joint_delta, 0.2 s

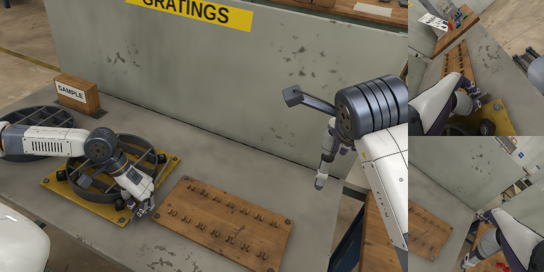R joints 114 52 -71 92 -98 99 -142, 556 -285 336, 0 0 -100, 100 0 0, 96, tips 15 -12 123, 21 106 124, 4 106 125, -13 107 122, -28 104 102. L joints 91 52 -95 112 104 -55 -27, 472 121 21, -1 5 -100, -15 99 6, 1, tips 15 -38 124, 23 -54 125, 6 -54 125, -10 -40 59, -21 -40 54. Torso joints 591. Camera 56 -243 734, 71 31 -63, 45 -89 7

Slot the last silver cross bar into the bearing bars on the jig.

R500500500501500500500500 L506489492527454526590499t503478491i498511496m499509495r500499499l500500499
